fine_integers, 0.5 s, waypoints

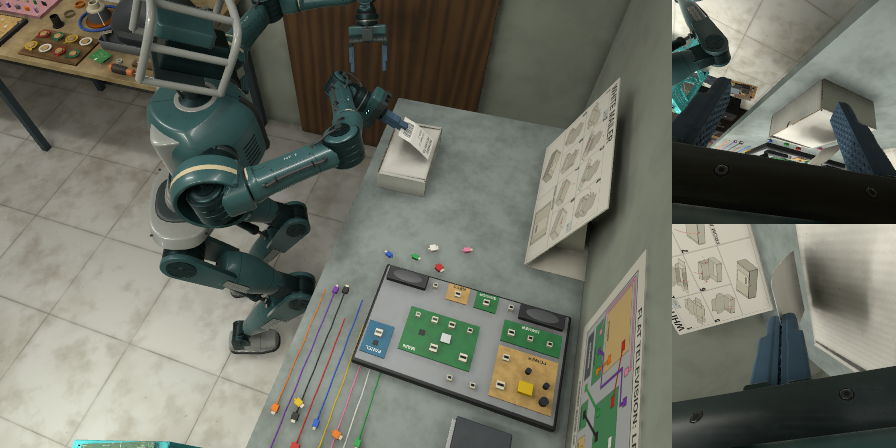R 526 70 870, 79 -36 -50, -45 20 -87, 0. L 469 336 871, -6 -53 -85, 99 -13 0, 85. Base. Camera 305 -946 1876, 0 58 -81, 99 -11 -7
52578,6960,86991,-12636,19594,-11434,0,46947,33586,87110,20336,17894,-5829,8456,0,0,0

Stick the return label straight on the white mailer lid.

52473,6760,85090,-12638,19593,-11436,0,46948,33590,87110,20335,17897,-5831,8456,0,-3,-1
